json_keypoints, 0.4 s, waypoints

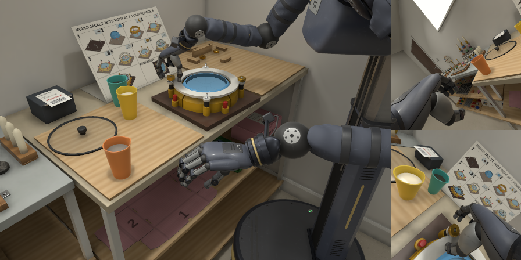R 548 -187 905, 0 0 -100, 92 -38 0, 60, tips 15 9 124, 23 84 125, 7 84 125, -10 41 65, -22 39 59. L 374 354 916, 50 7 -87, -86 -11 -50, 44, tips 15 -18 124, 21 -76 125, 4 -77 125, -12 -77 121, -27 -78 109. Base. Camera 302 863 1396, 12 -82 -56, -99 -14 -1
{"right": {"points": [548.5, -187.7, 1025.5, 511.4, -172.3, 905.6, 585.3, -202.7, 905.4], "thumb": [14.5, 9.2, 124.4], "index": [23.5, 84.3, 125.5], "middle": [6.8, 84.0, 125.4], "ring": [-10.3, 41.1, 64.8], "little": [-21.7, 39.4, 58.7]}, "left": {"points": [313.9, 346.4, 1020.0, 346.3, 350.6, 900.2, 400.8, 357.9, 932.1], "thumb": [14.7, -18.0, 124.0], "index": [20.7, -76.4, 125.3], "middle": [3.7, -76.7, 124.9], "ring": [-12.3, -76.8, 121.4], "little": [-27.3, -78.4, 109.5]}, "base": [0.0, 0.0, 0.000]}

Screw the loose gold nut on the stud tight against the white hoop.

{"right": {"points": [564.2, -194.0, 1024.2, 526.8, -178.8, 904.3, 601.1, -208.9, 904.1], "thumb": [14.6, 9.3, 124.4], "index": [23.5, 84.6, 125.5], "middle": [6.7, 84.1, 125.4], "ring": [-10.3, 40.1, 65.7], "little": [-21.1, 39.4, 59.1]}, "left": {"points": [313.9, 346.3, 1020.0, 346.2, 350.5, 900.2, 400.9, 357.8, 932.2], "thumb": [14.8, -17.7, 124.0], "index": [20.7, -76.5, 125.3], "ring": [-12.3, -76.9, 121.4], "little": [-27.3, -78.5, 109.4]}}
